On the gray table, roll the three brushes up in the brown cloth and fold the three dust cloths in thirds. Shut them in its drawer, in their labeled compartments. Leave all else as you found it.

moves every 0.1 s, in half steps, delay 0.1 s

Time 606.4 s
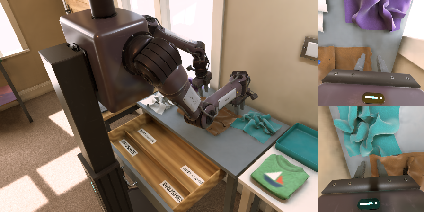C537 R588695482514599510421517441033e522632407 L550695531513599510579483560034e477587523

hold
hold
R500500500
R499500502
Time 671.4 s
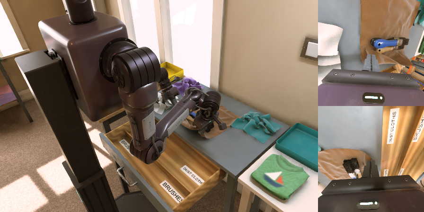C537 R533689443489597523420506440002e475642381 L509696498537585462548448430002e418638491

R527480511492502481500e535500484 L487470500501500496500e478494519
R530484513492502484500e543500493 L494476505501500496500e487492520
R532486514494502485500 L495478506e490492520
R530486513493502487500 L495476506501500498500e493492520
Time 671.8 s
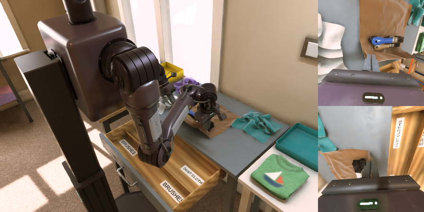C537 R539685445504599516421513440002e482642376 L507690499540584464546447429002e412636495

R527484513493502487500 L495474506502500497500e491490518
R526484512493502487500 L494476505e492490517
R515490507 L496486502e499494512
R504496501500500497500
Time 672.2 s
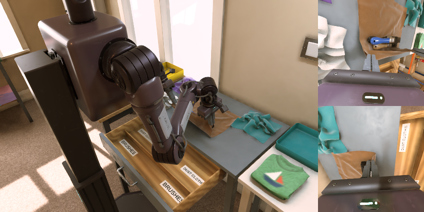C537 R545682449513599510421517441002e494641376 L506686501542584465546447428002e409634499

L498498499
R498498499
hold
hold
hold
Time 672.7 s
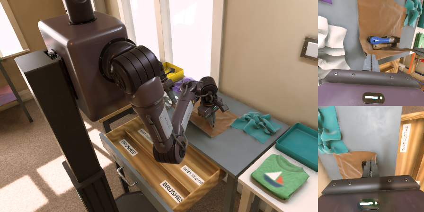C537 R545682449514598511421517441002e494641376 L506686501542584465546447428002e409634499

hold
hold
R506500505 L506498505
R517500511499500502500 L514498511e515490519
